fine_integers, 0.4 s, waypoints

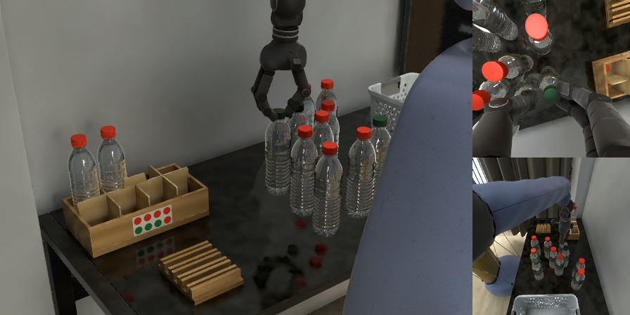R 697 -253 978, 3 6 -100, 47 88 6, 21, tips 0 -24 176, 15 18 178, -15 20 178. Camera -353 852 1643, 65 -60 -46, -68 -73 -2
69729,-25277,97819,7578,30269,963,2101,0,-2436,17595,1517,1808,17751,-1517,2021,17754

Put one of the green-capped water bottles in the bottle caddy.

72407,-13087,105585,5992,30714,930,481,0,309,16274,1517,-424,16746,-1517,-100,16831
